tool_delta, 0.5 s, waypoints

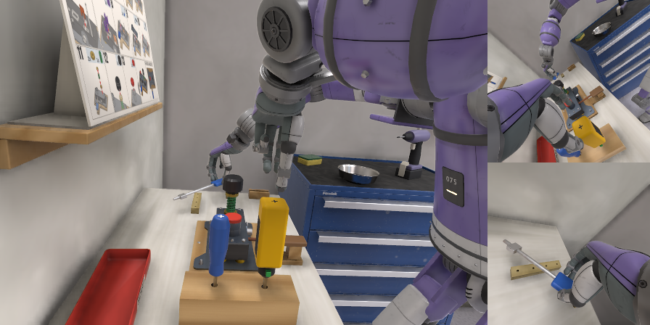R -53 314 928, 0 100 0, -75 0 66, 29, tips 17 24 124, 23 69 125, 7 66 130, -10 43 56. L 63 131 440, 0 100 0, 6 0 -100, 66, tips 15 -6 124, 24 -87 125, 6 -87 125, -10 -40 66. Base. Camera 403, 2 26 96, 100 -9 0

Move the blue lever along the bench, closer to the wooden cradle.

R428407507500500537485t501540484i501501500m495457471r500500500 L500500500500500500501t500500500i500500500m500500500r500500500
